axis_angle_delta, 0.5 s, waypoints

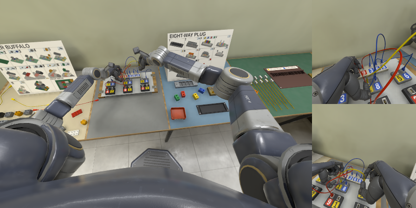R 630 163 182, -2 50 -87, 98 18 8, 1, tips 19 34 107, 20 54 108, 7 45 62, -10 43 56, -22 42 51. L 631 293 86, 17 -49 -86, -97 -25 -5, 29, tips 16 -19 107, 16 -82 106, 6 -44 77, -10 -40 66, -22 -39 58. Base. Camera 101 8 665, 49 5 -87, 9 -100 0

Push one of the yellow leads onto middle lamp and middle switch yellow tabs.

right position: 0.0 0.1 -0.1; gripper: 0.0; thumb: 0.1 0.8 -0.3; index: 0.1 -0.9 -0.6; middle: 0.0 0.0 0.0; ring: 0.0 -0.1 0.0; little: 0.0 0.0 0.0
left position: -0.2 1.1 7.9; rotation: -0.16 0.58 0.80 0.9; gripper: 3.5; thumb: -0.1 0.5 0.2; index: 0.0 0.2 0.3; middle: 0.0 0.0 -0.1; ring: 0.0 0.0 0.0; little: 0.1 0.0 0.2
base: 0.0 0.0 0.0
